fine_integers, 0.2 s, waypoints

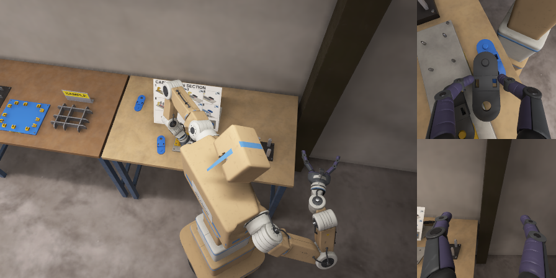R 423 -92 530, 67 74 -7, 75 -66 8, 126, tips 0 -74 146, 0 74 147. L 38 400 56, 28 -47 -84, -86 -51 0, 43, tips 0 28 145, 0 -31 146. Base. Camera -322 -475 1895, 22 44 -87, 88 -47 -1
42347,-9179,52993,-17854,-8798,-17188,12610,0,-7438,14612,0,7365,14673,3802,39990,5645,24075,-13628,7144,4269,0,2834,14509,0,-3094,14619,0,0,0

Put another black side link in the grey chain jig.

42312,-9124,53008,-17836,-8791,-17203,12610,0,-7436,14613,0,7360,14675,10284,42662,6275,26358,-10339,7789,2856,0,-564,12962,0,1841,12047,-3,4,0
